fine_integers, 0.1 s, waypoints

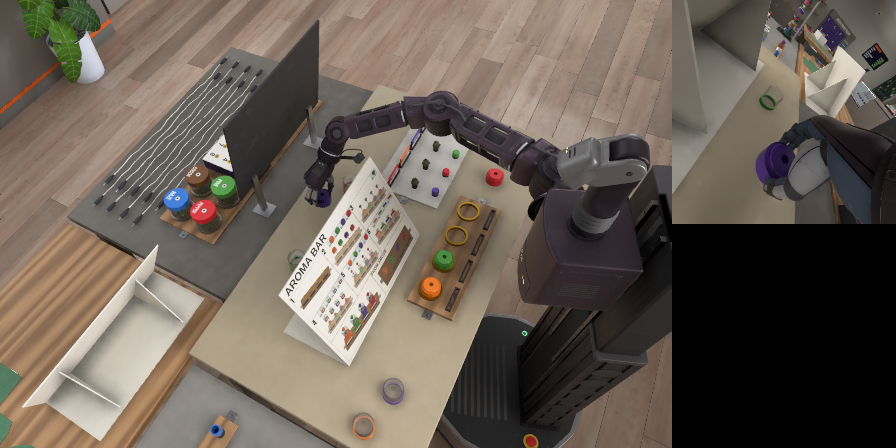R 619 -253 86, 0 0 -100, 58 81 0, 43, tips 13 13 104, 20 68 105, 5 68 105, -8 35 49, -18 34 44. Base. Camera 370 545 1201, 15 -53 -83, -99 -15 -8
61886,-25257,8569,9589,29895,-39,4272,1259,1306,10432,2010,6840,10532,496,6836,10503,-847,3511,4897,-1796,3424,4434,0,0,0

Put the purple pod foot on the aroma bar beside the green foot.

61928,-25274,9984,9577,29930,-91,2762,1459,3906,9732,1805,5268,10246,492,5366,10116,-847,3611,4697,-1748,3404,4408,-4,-6,1
